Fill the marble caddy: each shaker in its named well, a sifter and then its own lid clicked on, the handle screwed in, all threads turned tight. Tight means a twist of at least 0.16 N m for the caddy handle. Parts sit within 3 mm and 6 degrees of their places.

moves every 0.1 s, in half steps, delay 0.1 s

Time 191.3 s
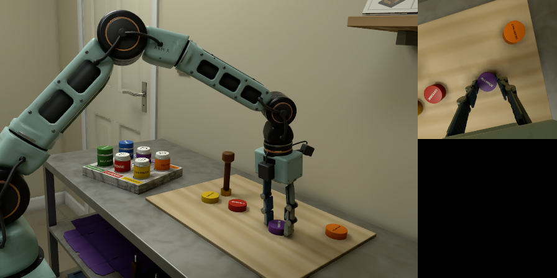C514 R549603458511599509565499424049e461501437

hold
hold
R496482505
R487462513500498500500
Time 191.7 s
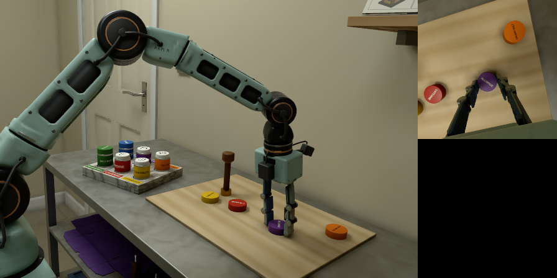C514 R549603458511599509565500424049e460501437

R469458529500496500500
R451466547500494500500
R437470562500490500500
R429474568499488503500
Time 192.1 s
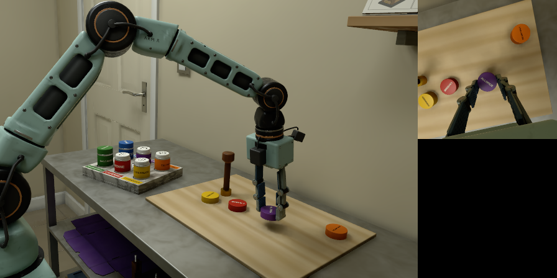C514 R541595466512599510567499426049e451495437

R425476572499486503500e451480512
R427478571500486500500
R427478571500486500500
R426480570499484503500
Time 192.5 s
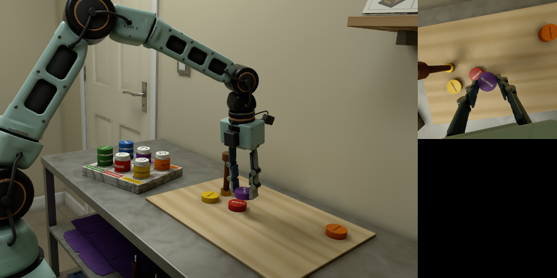C514 R525589481511599510575499434049e441491439

R428482570499482503500
R426482574501482502500
R423480573501482502500
R426484570500482500500
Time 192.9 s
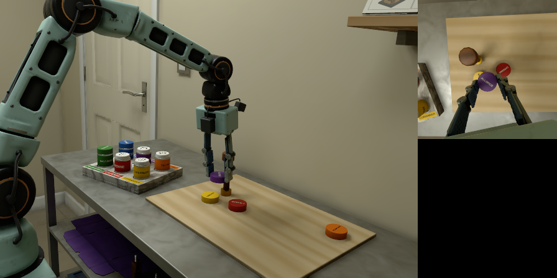C514 R508585497508599511583499444049e434489440

R427484571500482500500
R426484574501482502500
R426484574501482502500
R425486572501482502500
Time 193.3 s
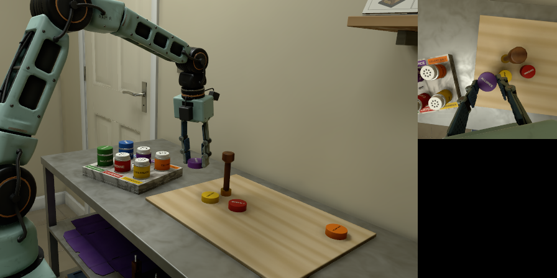C514 R492581513506599512590500456049e429489442

R425486572500482500500
R427486571500484500500
R424488575501484502500e480512532
R426490574501486502500
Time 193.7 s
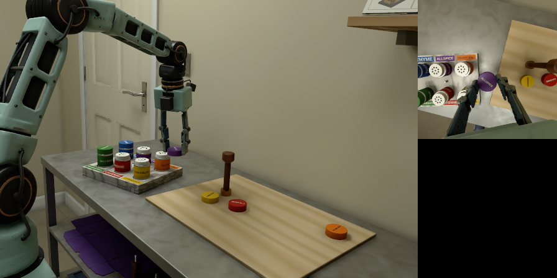C514 R476578529505599513595500468049e426491448

R424492575501486502500
R427494571502486499500
R427498569502488499500
R433504563501492502500
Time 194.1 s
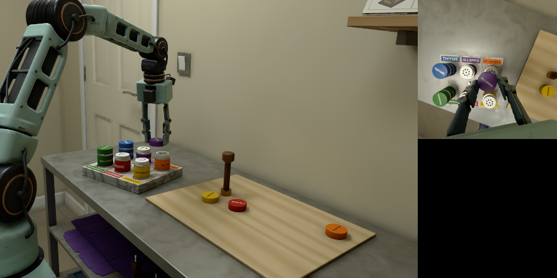C514 R459577545503599513598500478049e422495456

R454516547501494502500
R476526526
R491518508
R498506501
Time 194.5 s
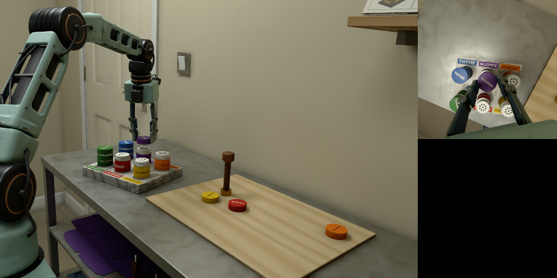C514 R450581553502599513598500481049e421498461

hold
hold
R502512499
R503522501
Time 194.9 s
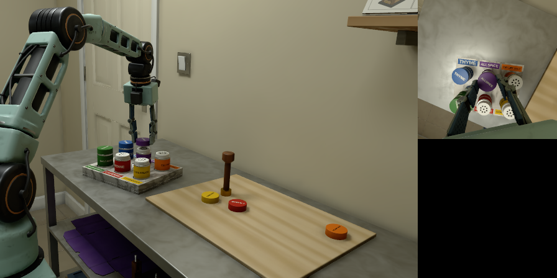C514 R450581553502599514598500481049e421498461

R503528501
R500526500
R499524498
R500518500
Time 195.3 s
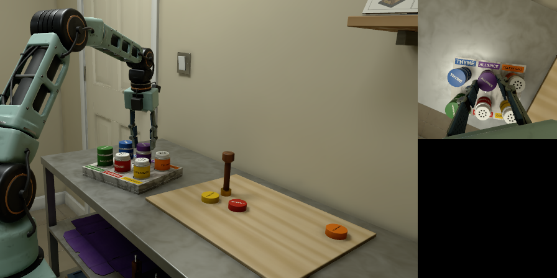C514 R451587553502599514598500481049e421499462

R499518498
R499522498
hold
R500522500
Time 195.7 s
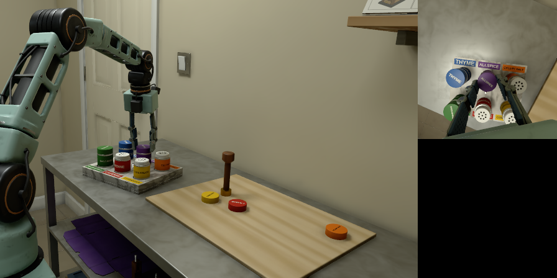C514 R451587553503599515598500481049e421499462

hold
hold
R500512500
R500504500498500501512
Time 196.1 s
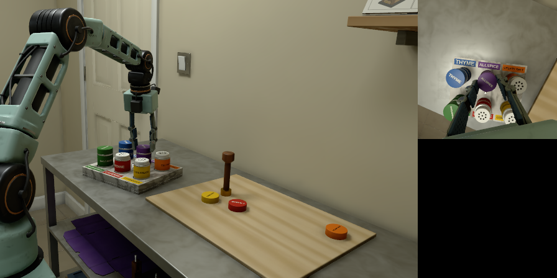C514 R451587553503599515598500481049e421499462

R499502498
hold
R500496500
R501496502
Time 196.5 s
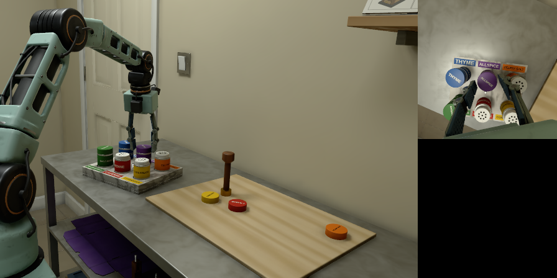C514 R451587553502599514598500481061e421499462

R502478496
R505460490
R515462472500504500500
R530478453500508500500
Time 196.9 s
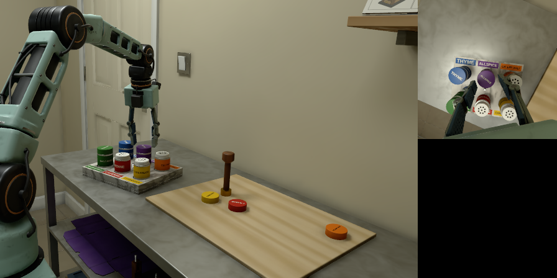C514 R452581550503599514598500480061e421496459

R547492431498512501500
R560496418498516501500
R565500415500520500500
R567504418499522498500
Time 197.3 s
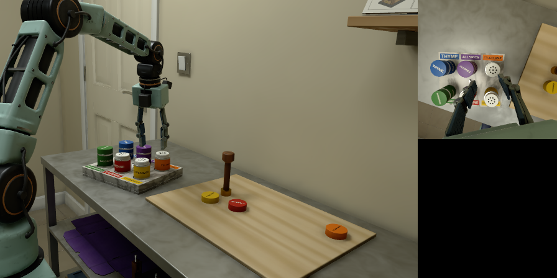C514 R464580534504599514595501469061e423490447

R569508422497522499500
R575508423498524501500
R576508425500524500500
R578510428499524498500e508496486
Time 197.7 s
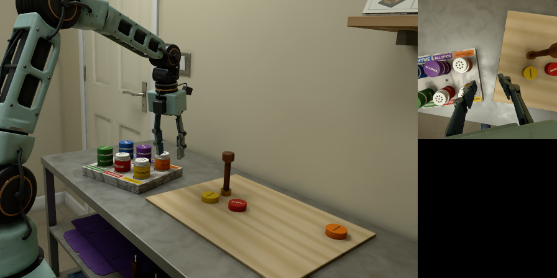C514 R480581517506599513588501453061e425487440

R581514429497526499500
R581516433498524501500
R585516436500524500500
R588516436499524498500
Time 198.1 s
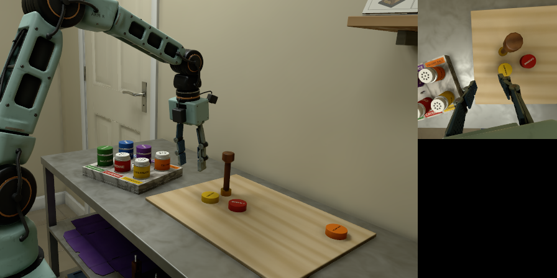C514 R498585502508599511578501437061e429487439

R589518442499522498500
R591520446499520498500
R585526452499516498500
R578530459499514498500
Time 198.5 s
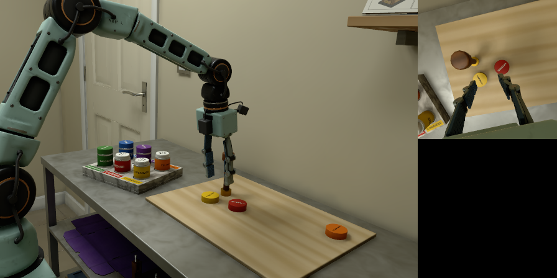C514 R517589490510599509567500426061e438491442

R556536472
R529536487502504499500
R510522496
hold
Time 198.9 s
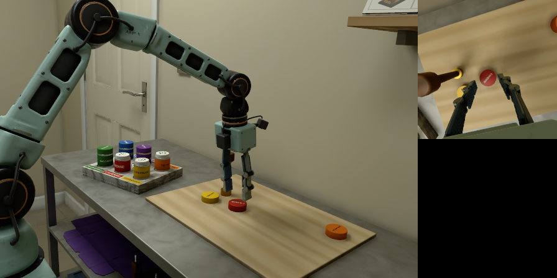C514 R526596486510599509564500423061e444495444

R500500500499500498500
hold
R500504500
R500520500500502500500
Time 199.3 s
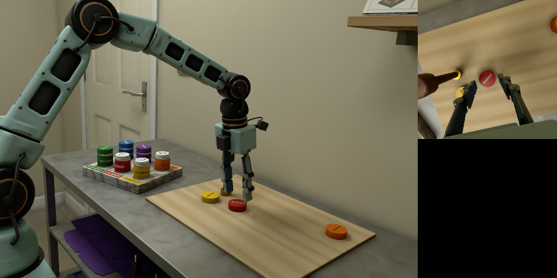C514 R526596486511599509564500423061e444495444

R501538502
R501536502
R500522500
R500508500
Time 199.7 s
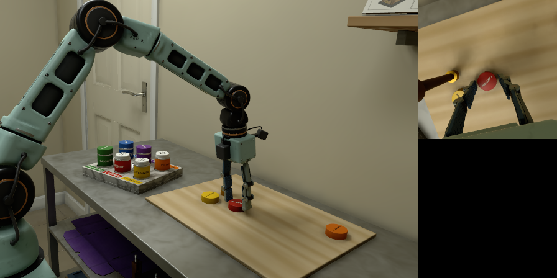C514 R526603486511599509563500423061e446496445

hold
hold
R500502500500500500473
hold
hold
